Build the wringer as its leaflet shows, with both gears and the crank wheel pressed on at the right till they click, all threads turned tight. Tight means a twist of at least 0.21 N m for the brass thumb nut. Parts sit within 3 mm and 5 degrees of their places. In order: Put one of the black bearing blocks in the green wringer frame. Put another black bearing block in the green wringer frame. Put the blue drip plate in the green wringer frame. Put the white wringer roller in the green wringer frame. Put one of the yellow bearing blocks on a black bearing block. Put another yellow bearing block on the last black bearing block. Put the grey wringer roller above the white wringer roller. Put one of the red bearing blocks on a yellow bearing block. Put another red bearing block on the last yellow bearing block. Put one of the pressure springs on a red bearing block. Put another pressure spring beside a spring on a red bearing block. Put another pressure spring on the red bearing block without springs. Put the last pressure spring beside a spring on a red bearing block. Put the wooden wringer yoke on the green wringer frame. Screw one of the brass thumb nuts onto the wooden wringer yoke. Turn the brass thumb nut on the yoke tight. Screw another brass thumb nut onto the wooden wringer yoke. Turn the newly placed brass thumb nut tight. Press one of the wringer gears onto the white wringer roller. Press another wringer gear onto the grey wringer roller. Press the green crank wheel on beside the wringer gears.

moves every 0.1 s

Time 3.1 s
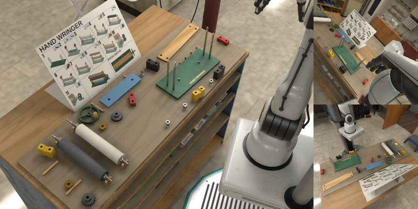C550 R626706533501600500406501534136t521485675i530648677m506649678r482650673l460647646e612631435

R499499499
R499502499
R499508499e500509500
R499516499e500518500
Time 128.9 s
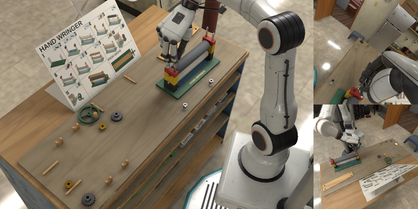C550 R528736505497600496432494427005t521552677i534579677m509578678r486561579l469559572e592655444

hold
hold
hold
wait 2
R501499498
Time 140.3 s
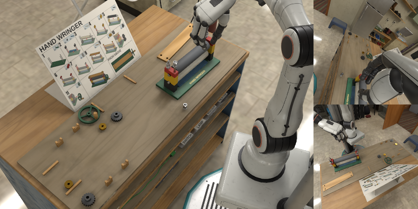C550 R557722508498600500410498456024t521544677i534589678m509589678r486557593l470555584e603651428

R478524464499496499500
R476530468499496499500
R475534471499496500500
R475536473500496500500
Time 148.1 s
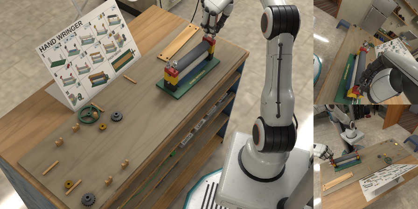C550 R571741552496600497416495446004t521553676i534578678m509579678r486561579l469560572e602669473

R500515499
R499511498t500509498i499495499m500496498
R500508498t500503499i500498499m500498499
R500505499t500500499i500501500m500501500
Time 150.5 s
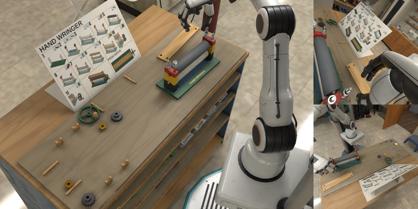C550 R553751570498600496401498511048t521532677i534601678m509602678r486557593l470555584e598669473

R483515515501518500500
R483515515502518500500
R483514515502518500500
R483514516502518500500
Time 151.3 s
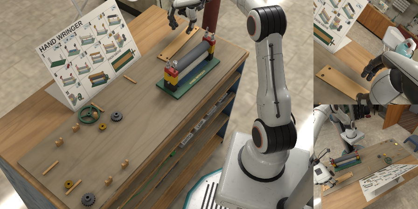C550 R539763584498600496418500557048t521532677i534601678m509602678r486557593l470555584e592671474

hold
R500499499
hold
R500501499
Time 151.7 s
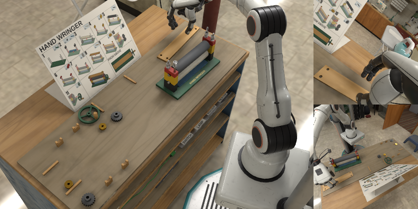C550 R539764584498600498419500558048t521532677i534601678m509602678r486557593l470555584e592670474

R499508497500500500500
R498517495
R497524494
R496526494
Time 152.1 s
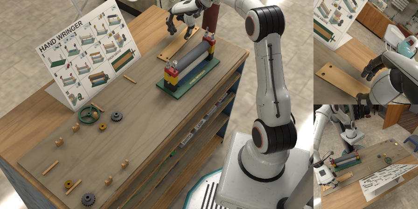C550 R538772582498600497419500558048t521532677i534601678m509602678r486557593l470555584e591671475

R497521494
R499514496
R500509498
R500507499
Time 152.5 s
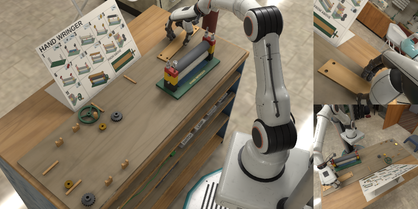C550 R537779582498600497419500558048t521532677i534601678m509602678r486557593l470555584e590673476

R500504499
hold
Rt500502500i500496500m500496500
Ri500494500m500494500
Ri500498500m500499500
Rt501509498i499497499m500497498r500501499l500500499
Rt501510498i499498499r500501497l500501497
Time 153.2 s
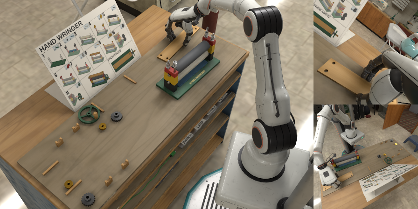C550 R537779582498600497419500558047t521531677i534599678m509600678r486557593l470555584e590673476

Rt501510498i499497499m500496499r500501496
R500499499r500501496l501501497
Ri500497500l501500498
hold
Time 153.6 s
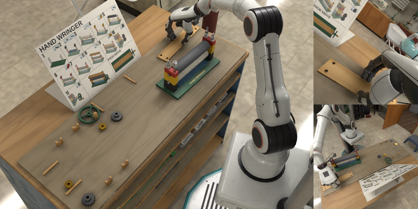C550 R537779582498600498419500558037t522539675i533596678m509598678r486558589l470556580e590673476

Rt500503500r499500498l500500498
Rt500504499i500499499m500498499
Rt500505499i500498499m500497499r500501497l500501498
Rt500506499l500501498
Rt500507499i500498500m500497499r500501497
Rt500508499m500496499l501500498
Rt501509498i500498500r499501498l501500498
R500496498t501510498i500497499m500495499r500501498
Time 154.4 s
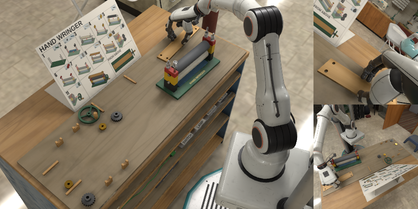C550 R537779582498600497419500558035t522539676i533594677m509597677r486559584l470558576e590673476

R500489498t501511497r500501498l500501498
R500476499t501511497i499496499m499494498r500501498l500501498
R500465498t501512497m499493498r499501498l500501498
R501457495r499501498
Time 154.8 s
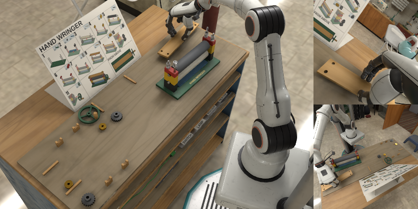C550 R537770581498600498419499558034t521540676i533594677m509598678r486560581l469559574e591670473

R502454491
R503452487500501500500r500501498l500500499
R503452483
R504457475499501500500
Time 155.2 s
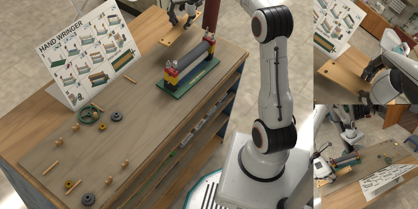C550 R538752577497600499419499559034t521541676i533594677m509598678r485561580l469559573e593663464

R505462468499502500500
R506470461499503499500
R507477457499503499500
R508482454498502499500
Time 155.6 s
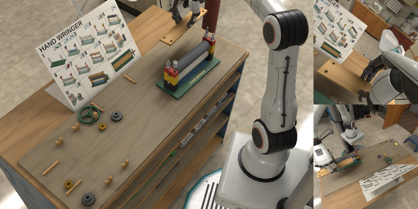C550 R540737561497600499422499563034t521541676i533594677m509598678r486561579l468559572e597655446

R509484452498502499500
R508485452498503499500
R508486453498503499500
R507491459499502499500
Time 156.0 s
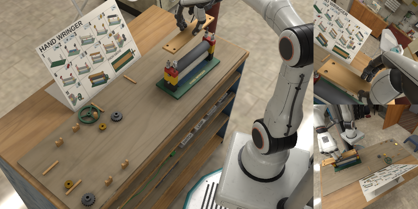C550 R544730540497600498425500566034t521541676i533594677m509598678r486561579l468559572e602651425

R505497468499501499500
R503506481498501499500
R501512492
R500510497
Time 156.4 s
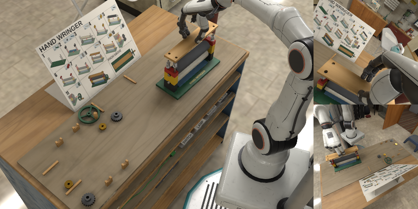C550 R545732531498600497427500568034t521540676i533594677m509598678r486561579l468559572e605650417

hold
hold
hold
R501503499501502500500
